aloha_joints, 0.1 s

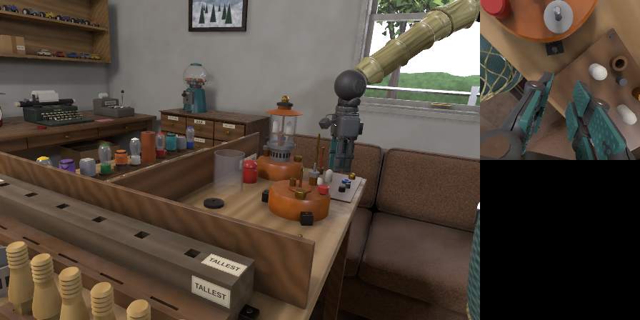R joints 148 36 33 129 -59 -56 12, 558 -182 108, -1 0 -100, 74 -68 0, 28. Torso joints 508. Camera 171 701 358, 64 -72 -27, -74 -68 5
[2.577, 0.637, 0.570, 2.249, -1.035, -0.975, 0.207, 0.25, 0.508]

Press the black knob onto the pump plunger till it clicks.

[2.535, 0.750, 0.564, 2.248, -1.149, -1.035, -0.221, 0.25, 0.507]
